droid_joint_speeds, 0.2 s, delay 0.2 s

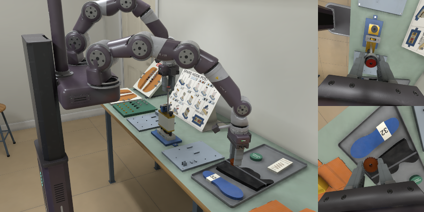R joints 39 75 11 53 0 41 -19, 466 -515 133, 0 1 -100, 34 94 1, 34. L joints -28 32 30 79 1 39 -62, 445 -22 286, -1 0 -100, 100 0 -1, 33. Torso joints 917. Base. Camera -273 -1250 742, 44 82 -36, 88 -47 1

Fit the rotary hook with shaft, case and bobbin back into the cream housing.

[0.00, -0.01, 0.00, 0.01, 0.00, -0.01, 0.00, 1.00, 0.00, 0.24, 0.09, -0.10, 0.01, -0.26, 0.01, 0.76, 0.000, 0.000, 0.000, 0.00]
